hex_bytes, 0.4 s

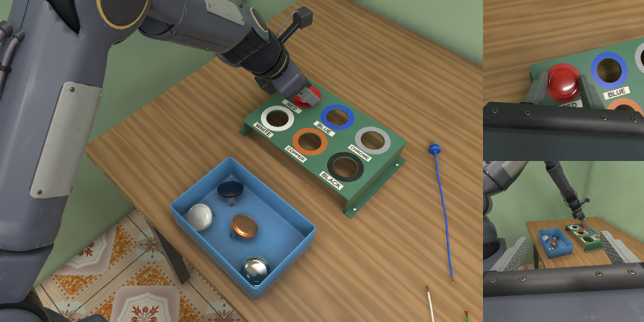R 116 363 -54, -31 9 95, 92 -21 32, 110. L 99 588 569, 53 81 25, 43 0 -90, 47. Camera 656, -3 82 57, 100 4 0

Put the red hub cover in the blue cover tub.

8008008008008008000008D984967380E7F67E5A20
